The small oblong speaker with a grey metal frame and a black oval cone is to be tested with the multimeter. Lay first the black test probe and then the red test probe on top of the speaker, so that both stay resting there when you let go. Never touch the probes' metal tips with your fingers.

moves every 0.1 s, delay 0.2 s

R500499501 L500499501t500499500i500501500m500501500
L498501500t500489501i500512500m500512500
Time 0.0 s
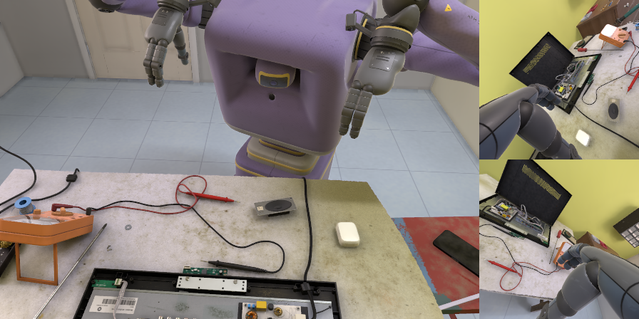C541 R465587419500600500451500413083t517489604i526592607m507592607e419565484 L555589379500600500547500588083t517511604i526408607m507408607e634578399

L495504498500499500500
L488509494500498500500t500485501i500511500m500511500
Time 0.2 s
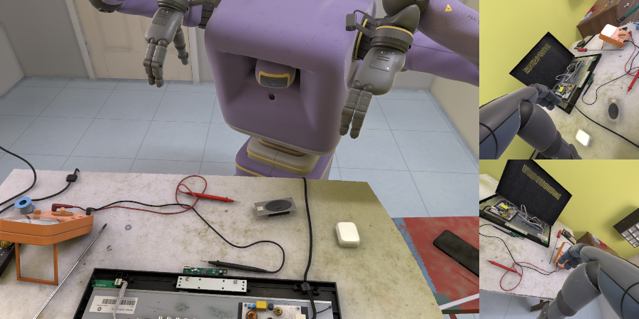C541 R465587419500600500451500413083t517489604i526592607m507592607e419565484 L555589379500600500547500588081t517508605i526411607m507411607e634578399

L481515488499497500500t500487500i500511500m500511500
L475523484499496500500t500487500i500512500m500512500
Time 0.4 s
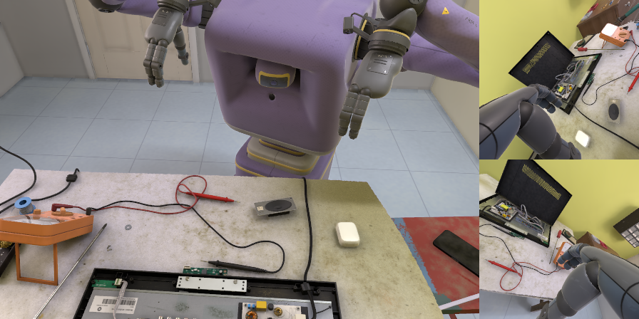C541 R465587419500600500451500413083t517489604i526592607m507592607e419565484 L552591377500600500545500589064t517500605i526419607m507419607e632579397

L470528481499495500500t500487500i500512500m500512500
L467530479499495500500t500488500i500512500m500512500
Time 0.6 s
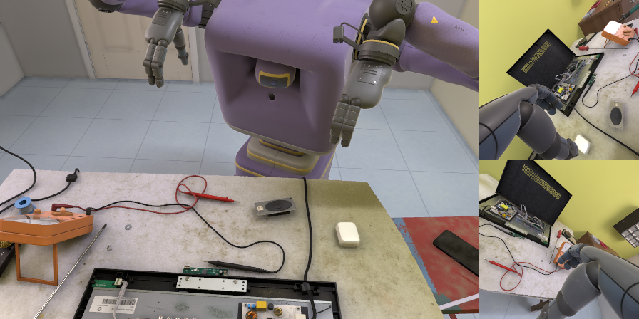C541 R465587419500600500451500413083t517489604i526592607m507592607e419565484 L547596373500600500543500590049t517491606i526426607m507426607e628580395

L466530478499495501500t500490500i500512500m500512500
L467530478499495501500t500491500i500511500m500511500
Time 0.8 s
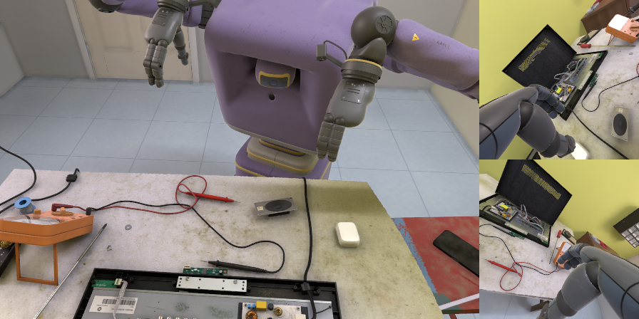C541 R465587419500600500451500413083t517489604i526592607m507592607e419565484 L540603369500600499539500592035t517484606i526433607m507433607e621583392

L467531478499495500500t500498500i500506500m500506500e468509490
L466531479499495500500t500497500i500504500m500504500e466510491
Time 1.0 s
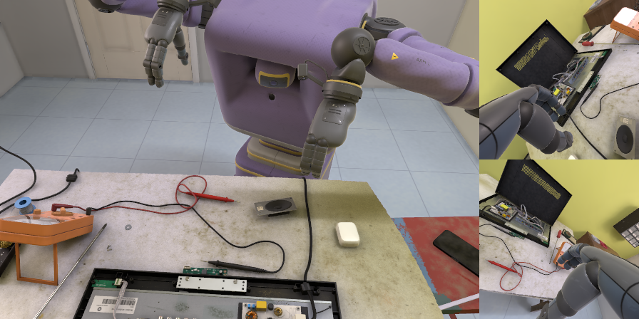C541 R465587419500600500451500413083t517489604i526592607m507592607e419565484 L531611362500600499535501594020t517478606i526442607m507442607e615586389

L466530479499495501500t500499499i500503499m500502499
L467530478499495501500t501489497i500508497m500505498
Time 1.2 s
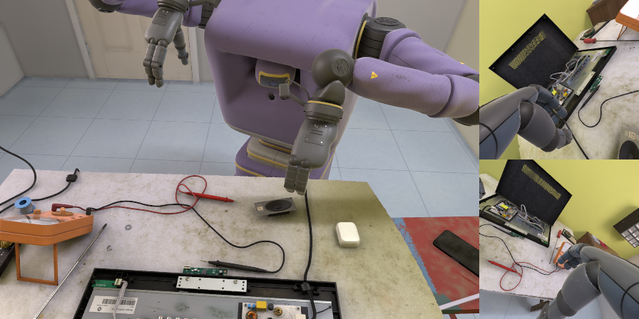C541 R465587419500600500451500413083t517489604i526592607m507592607e419565484 L525616359500600499532501595019t517478606i526444607m507444607e608587387

L467530478499495500500t500497499i500503499m500502499
L468531479499495500500t501492498i500507498m500503499
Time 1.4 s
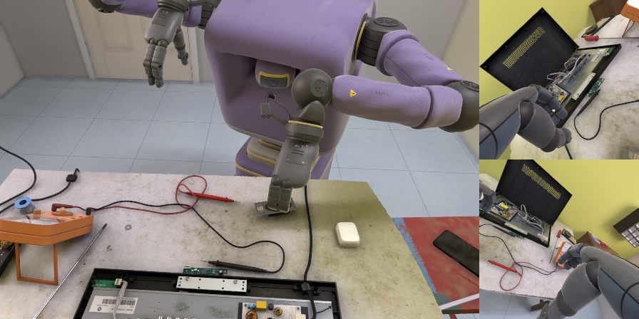C541 R465587419500600500451500413083t517489604i526592607m507592607e419565484 L516625352499600498528502596010t517473604i526447605m507447605e600591386

L470531480498495501500t500502501i500500501m500498501
L475529483498495501500t499503501i500497501m500497501
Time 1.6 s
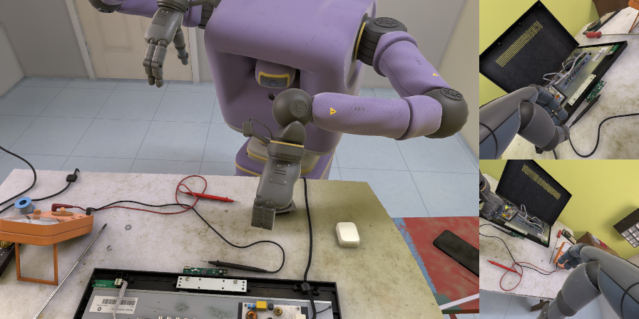C541 R465587419500600500451500413083t517489604i526592607m507592607e419565484 L511630349500600498525502597008t517471604i526448605m507448605e592594386

L480527487499496500500e471511504
L486521492499497500500t499503501e478507504
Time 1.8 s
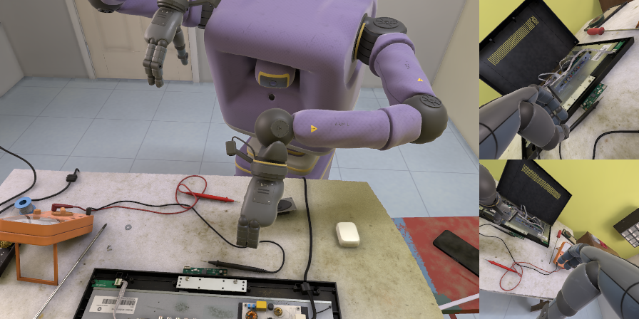C541 R465587419500600500451500413083t517489604i526592607m507592607e419565484 L504639344500600497521503598011t517473605i526447606m507447606e585597387

L492513496499498501500
L497507498
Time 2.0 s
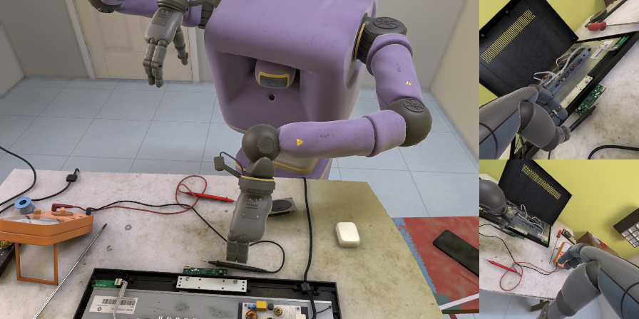C541 R465587419500600500451500413083t517489604i526592607m507592607e419565484 L501643342500600497519503598013t517474605i526445606m507445606e580598387

hold
hold
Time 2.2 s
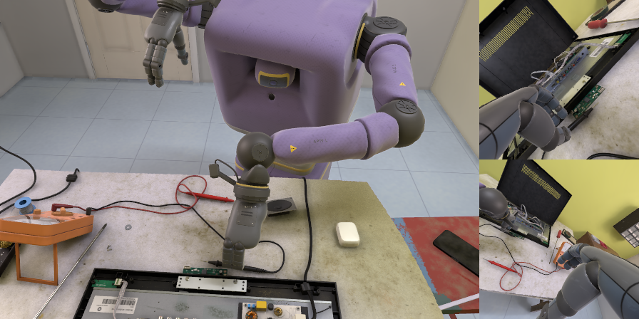C541 R465587419500600500451500413083t517489604i526592607m507592607e419565484 L500644342499600496518504598014t516475605i526445606m507445606e579600388

hold
hold
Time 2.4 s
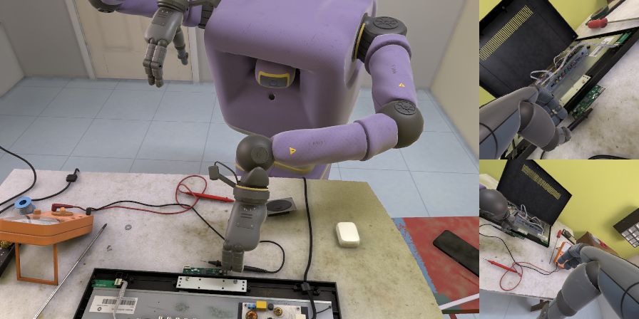C541 R465587419500600500451500413083t517489604i526592607m507592607e419565484 L500645342499600496518504598014t516475606i526445606m507445606e579600388

hold
L501497502
L501496502
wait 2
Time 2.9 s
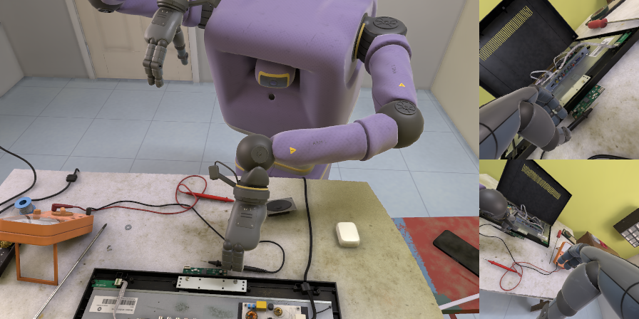C541 R465587419500600500451500413083t517489604i526592607m507592607e419565484 L500644342499600496518504598014t516475606i526445606m507445606e579599388

hold
L501503499
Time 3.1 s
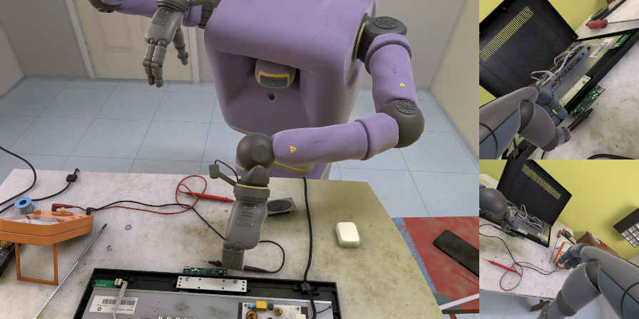C541 R465587419500600500451500413083t517489604i526592607m507592607e419565484 L500644342499600496518504598014t516475606i526445606m507445606e579599388

L502508498500499500500
L502510498
L501508499
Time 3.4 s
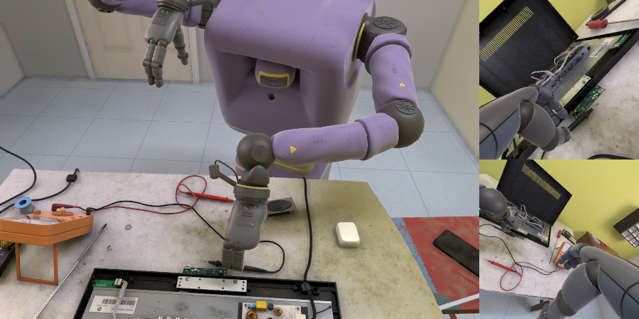C541 R465587419500600500451500413083t517489604i526592607m507592607e419565484 L501645341499600496518504598014t516475606i526445606m507445606e579600388

L500506500
L500505501
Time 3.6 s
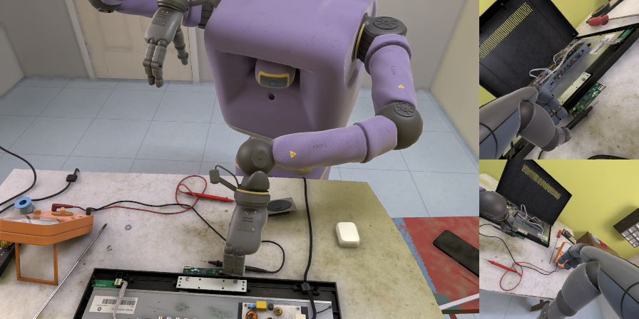C541 R465587419500600500451500413083t517489604i526592607m507592607e419565484 L501648341499600496517504598014t516475606i526445606m507445606e579601388

L501504501
L501504501501500499500m500498501
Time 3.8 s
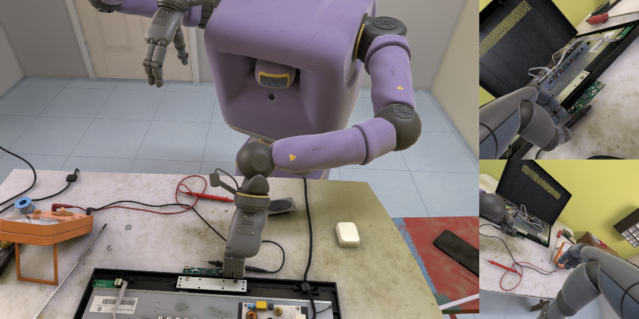C541 R465587419500600500451500413083t517489604i526592607m507592607e419565484 L501648341499600496517504598013t516475606i526446606m507446606e579602388

hold
hold
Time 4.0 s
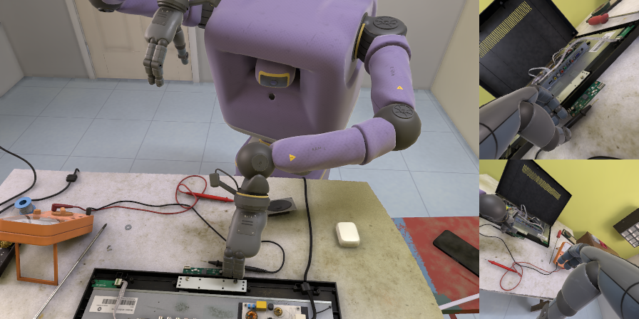C541 R465587419500600500451500413083t517489604i526592607m507592607e419565484 L501649341499600495517505598013t516475606i526446606m507446606e578602388

L501504503
L502504505t500495500i500503501m500502501
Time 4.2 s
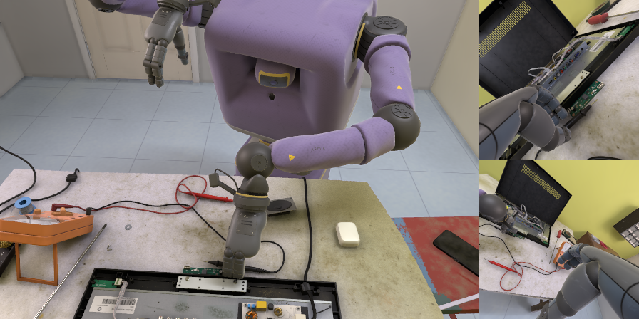C541 R465587419500600500451500413083t517489604i526592607m507592607e419565484 L501649341500600496517504598013t516475606i526446606m507446606e578602388

L502504504m500503501
Lt500495500i500504500m500504500
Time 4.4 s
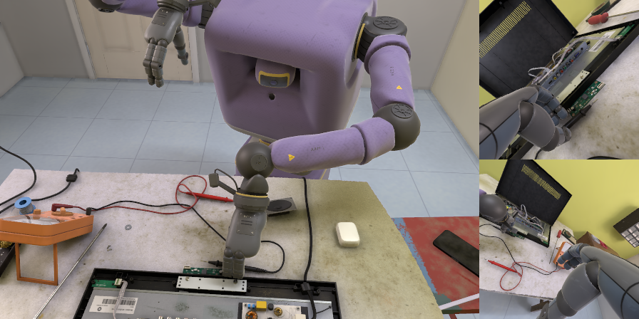C541 R465587419500600500451500413083t517489604i526592607m507592607e419565484 L501649342500600496517504598012t516474606i526447606m507447606e578602388

Lt500495500i500499500m500500501
Lt500497500m500499500
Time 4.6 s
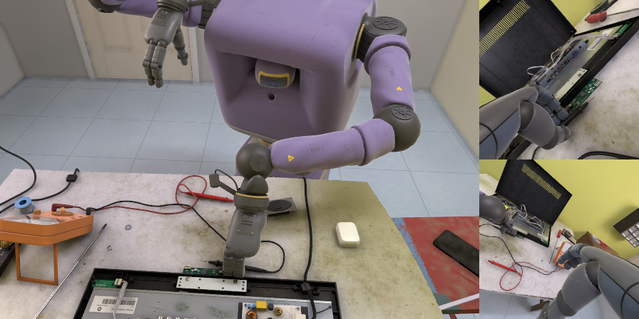C541 R465587419500600500451500413083t517489604i526592607m507592607e419565484 L501650342500600496517504598007t517471606i526449606m507449606e579602388

Lt501497499i500503499m500501500
Lm500503499
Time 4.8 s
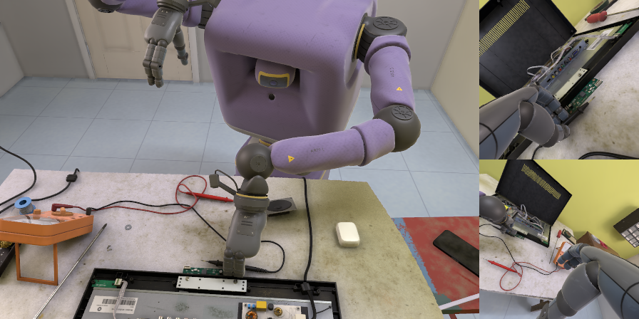C541 R465587419500600500451500413083t517489604i526592607m507592607e419565484 L501650342500600496517504598006t517470606i526449607m507449607e579602388

Li500505499m500504499
Lt500497499
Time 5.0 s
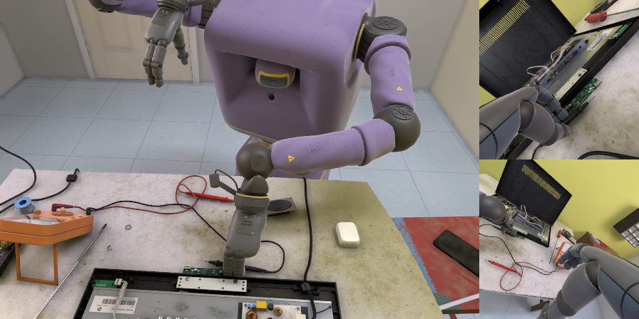C541 R465587419500600500451500413083t517489604i526592607m507592607e419565484 L501650342500600497517503598005t517469606i526448607m507448607e579602388

Li500503499m500502500
hold
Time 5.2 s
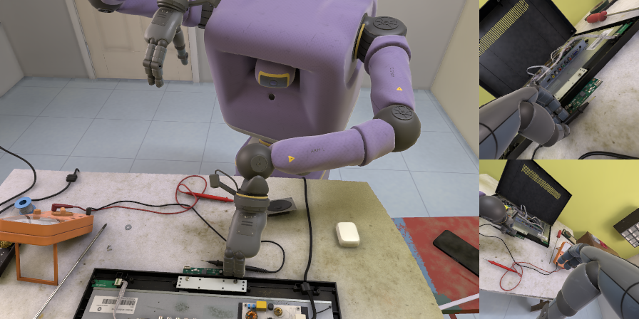C541 R465587419500600500451500413083t517489604i526592607m507592607e419565484 L501650342500600497517503598005t517470606i526450606m507450606e579602388

hold
L501499502502500500500
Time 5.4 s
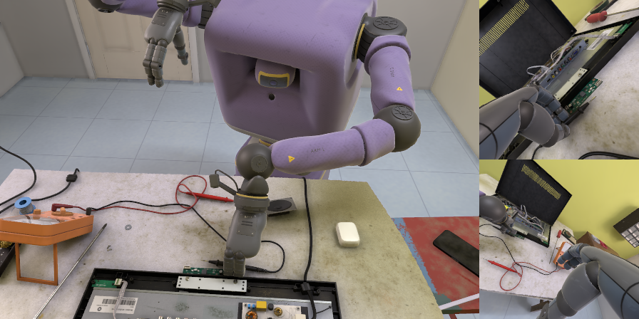C541 R465587419500600500451500413083t517489604i526592607m507592607e419565484 L501650342500600497517503598005t517470606i526450606m507450606e579602388

L501499503504500500500
L501500504506500499500
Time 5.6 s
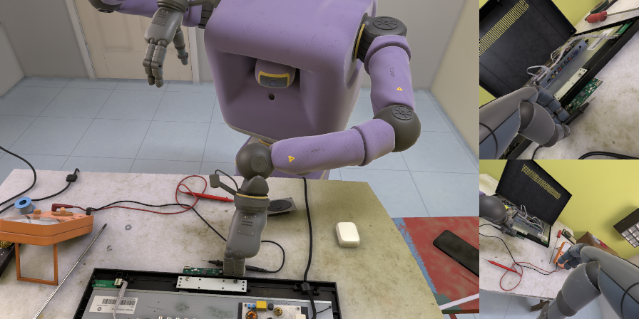C541 R465587419500600500451500413083t517489604i526592607m507592607e419565484 L501650342500600497517503598005t517470606i526450606m507450606e579602388

L501499503506500499500
L501495502504500499500
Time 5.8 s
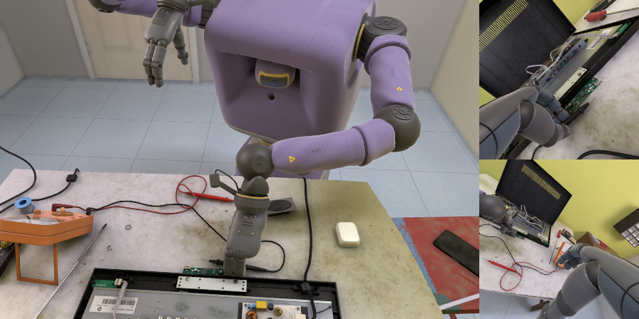C541 R465587419500600500451500413083t517489604i526592607m507592607e419565484 L501650342500600501517499598005t517470606i526450606m507450606e578602388

L501489502501501500500
L503480504500506500500
